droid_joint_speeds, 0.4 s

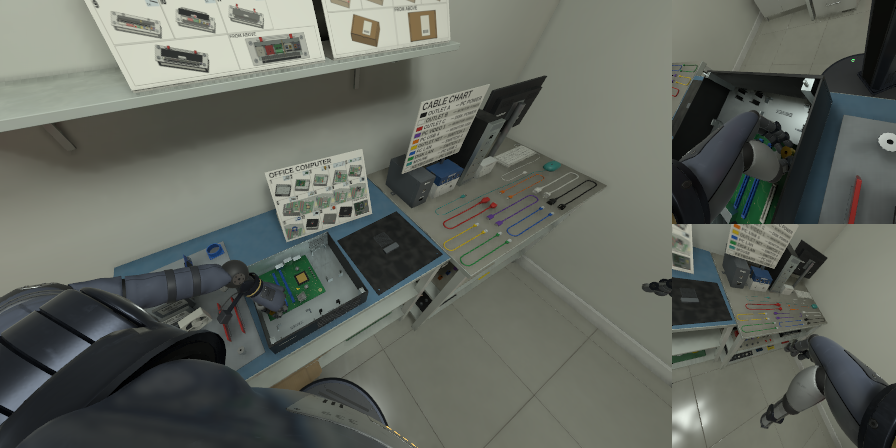R joints 82 102 -73 129 -101 64 -149, 409 -409 434, 0 0 -100, 100 0 0, 96, tips 15 -12 123, 21 106 124, 4 106 125, -13 107 122, -28 104 102. L joints -9 64 -36 105 72 -44 -59, 285 320 41, -4 21 -98, -21 96 21, 10, tips 16 -34 124, 24 -59 125, 5 -59 124, -9 -40 63, -21 -39 57. Torso joints 880. Base. Camera 122 29 787, 60 24 -76, 37 -93 0

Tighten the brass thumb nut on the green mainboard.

[0.00, 0.00, 0.00, 0.00, 0.00, 0.00, 0.00, 0.00, 0.000, 0.000, 0.000, 0.000, 0.000, 0.000, 0.000, 0.000, 0.000, 0.000, 0.000, 0.000, 0.000, 0.000, 0.000, 0.56, -0.15, -0.40, -0.16, 0.12, -0.91, -1.73, 1.00, -0.004, 0.029, 0.016, 0.002, -0.015, 0.008, 0.002, -0.016, 0.011, -0.001, 0.000, -0.007, 0.001, -0.002, -0.006, 0.000, 0.000, 0.000, 0.000]
